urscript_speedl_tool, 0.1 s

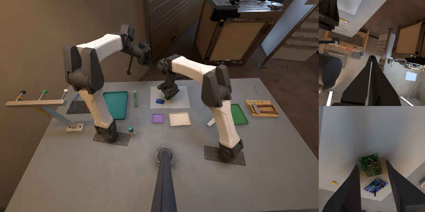R 81 598 483, -10 99 -8, 62 0 -79, 48. L -53 461 594, 82 53 22, -29 7 95, 4. Camera 631, 0 84 54, 100 0 0

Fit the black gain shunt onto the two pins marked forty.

speedl(in_tool([-0.004, -0.011, 0.021, -0.04, 0.02, -0.21]), a=5) # right
rq_move(93) # right
speedl(in_tool([-0.009, -0.016, 0.001, 0.09, -0.05, 0.02]), a=5) # left
rq_move(255) # left
